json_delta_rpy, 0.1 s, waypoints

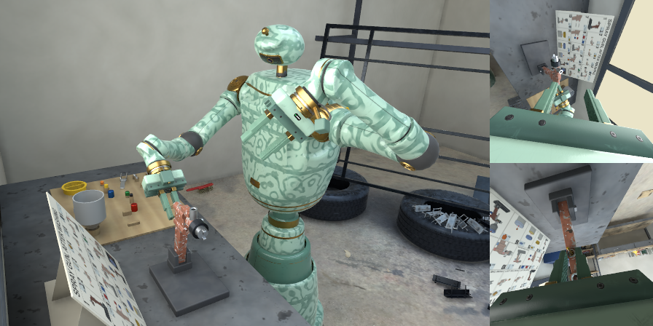R 535 173 179, 2 77 -63, -100 2 -1, 16. L 439 402 435, 62 -35 -71, 69 -18 70, 52. Base. Camera 888 1038 708, -51 -77 -37, -84 54 4

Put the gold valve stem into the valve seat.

{"right": {"position": {"x": -1.4, "y": -24.9, "z": -7.7}, "rotation": {"roll": -0.7, "pitch": 0.4, "yaw": 0.0}}, "left": {"position": {"x": 0.0, "y": 0.0, "z": -1.0}, "rotation": {"roll": -0.3, "pitch": 0.2, "yaw": 0.1}}, "base": {"forward": 0.0, "left": -0.1, "turn_left": -0.1}}
